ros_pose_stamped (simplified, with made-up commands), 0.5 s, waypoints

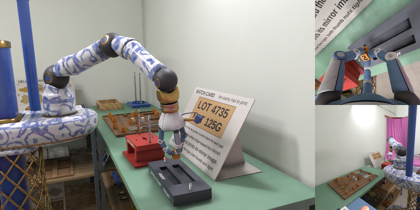R 440 -475 93, 14 8 -99, -89 -42 -16, 15, tips 0 -18 146, 8 4 142, -17 9 147. Base. Camera 112 -1293 422, 30 93 -18, 95 -32 -3
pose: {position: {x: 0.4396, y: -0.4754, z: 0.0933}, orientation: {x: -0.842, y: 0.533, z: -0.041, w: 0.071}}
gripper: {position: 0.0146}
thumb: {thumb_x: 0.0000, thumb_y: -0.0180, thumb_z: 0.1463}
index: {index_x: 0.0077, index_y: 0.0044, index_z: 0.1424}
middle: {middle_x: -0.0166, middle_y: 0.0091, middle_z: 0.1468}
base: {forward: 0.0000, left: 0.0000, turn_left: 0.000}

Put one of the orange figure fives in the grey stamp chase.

pose: {position: {x: 0.4408, y: -0.4784, z: 0.0708}, orientation: {x: -0.870, y: 0.488, z: -0.033, w: 0.057}}
gripper: {position: 0.0003}
thumb: {thumb_x: 0.0000, thumb_y: -0.0093, thumb_z: 0.1424}
index: {index_x: 0.0087, index_y: 0.0034, index_z: 0.1424}
middle: {middle_x: -0.0066, middle_y: -0.0009, middle_z: 0.1408}
